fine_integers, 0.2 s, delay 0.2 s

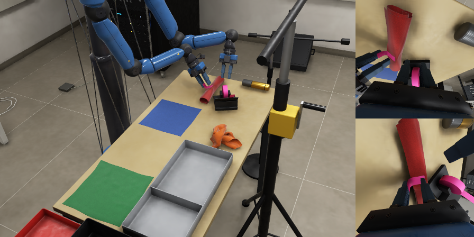R 451 152 52, 54 0 -84, 84 0 54, 32. L 550 211 91, 6 -47 -88, 99 14 -1, 28. Base. Camera 1190 -1476 1165, -40 69 -60, 89 46 -6
45085,15202,5171,18915,18945,5557,3167,54955,21062,9132,17928,20667,-4667,2794,0,0,0

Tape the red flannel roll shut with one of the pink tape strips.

45196,15188,7432,19556,19559,4769,3967,57336,23466,9467,15096,22920,-3621,3693,0,-1,0
